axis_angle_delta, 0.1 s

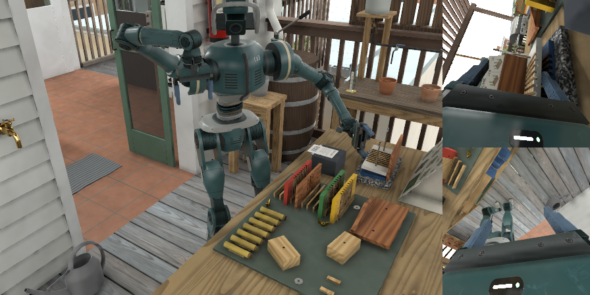R 351 -299 400, 0 0 -100, 0 -100 0, 110. L 477 424 108, 96 -26 0, 0 1 -100, 109. Base. Camera 1640 -691 920, -82 31 -47, 37 93 -3

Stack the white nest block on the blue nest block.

right position: -0.1 0.0 0.0
left position: -2.1 -0.5 0.2; rotation: -0.21 -0.96 -0.20 0.2; gripper: 10.8
base: 0.0 0.0 0.0
